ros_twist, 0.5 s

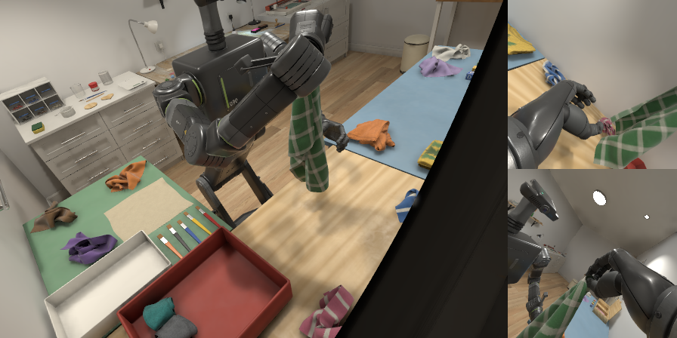R 416 -53 1391, -42 64 -64, -36 54 77, 0, tips 16 46 122, 23 58 125, 4 57 125, -13 51 122, -28 54 109. L 356 112 1009, 44 -90 1, -90 -44 0, 44, tips 15 -17 124, 21 -76 125, 4 -77 125, -13 -78 121, -28 -79 109. Base. Camera 843 -561 1619, -63 44 -64, 68 72 -17

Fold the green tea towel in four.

right_twist: {linear: {x: -0.001, y: 0.002, z: 0.000}, angular: {x: 0.00, y: 0.00, z: 0.03}}
right_gripper: {position: 0.001}
right_thumb: {thumb_x: 0.000, thumb_y: 0.000, thumb_z: 0.000}
right_index: {index_x: 0.000, index_y: 0.000, index_z: 0.000}
right_middle: {middle_x: 0.000, middle_y: 0.000, middle_z: 0.000}
right_ring: {ring_x: 0.000, ring_y: 0.000, ring_z: 0.000}
right_little: {little_x: 0.000, little_y: 0.000, little_z: 0.000}
left_twist: {linear: {x: 0.000, y: 0.000, z: 0.000}, angular: {x: 0.00, y: 0.00, z: 0.00}}
left_gripper: {position: 0.045}
left_thumb: {thumb_x: 0.000, thumb_y: 0.000, thumb_z: 0.000}
left_index: {index_x: 0.000, index_y: 0.000, index_z: 0.000}
left_middle: {middle_x: 0.000, middle_y: 0.000, middle_z: 0.000}
left_ring: {ring_x: 0.000, ring_y: 0.000, ring_z: 0.000}
left_little: {little_x: 0.000, little_y: 0.000, little_z: 0.000}
cmd_vel: {linear: {x: 0.000, y: 0.000}, angular: {z: 0.000}}
